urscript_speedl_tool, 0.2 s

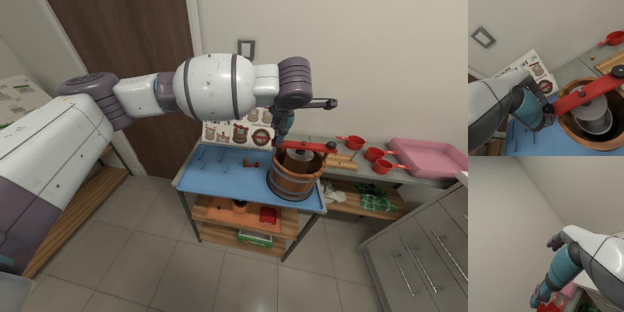R 670 113 124, -13 19 97, 94 -30 18, 119, tips 21 -14 152, 30 130 154, 6 130 155. L 160 341 469, -1 100 0, -12 0 -99, 12, tips 25 -35 153, 23 -80 154, 9 -55 79. Base. Head 10 43. Camera 586, 0 68 73, 100 0 0

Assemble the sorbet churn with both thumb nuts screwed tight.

speedl(in_tool([0.000, 0.000, 0.000, 0.00, 0.00, 0.00]), a=5) # right
rq_move(0) # right
set_thumb([0.000, 0.000, 0.000]) # right
set_index([0.000, 0.000, 0.000]) # right
set_middle([0.000, 0.000, 0.000]) # right
speedl(in_tool([0.000, 0.000, 0.000, 0.01, 0.04, 0.12]), a=5) # left
rq_move(255) # left
set_thumb([0.000, 0.000, 0.000]) # left
set_index([0.000, 0.000, 0.000]) # left
set_middle([0.000, 0.000, 0.000]) # left
set_base([0.000, 0.000, 0.00])
set_head([0.00, 0.00])
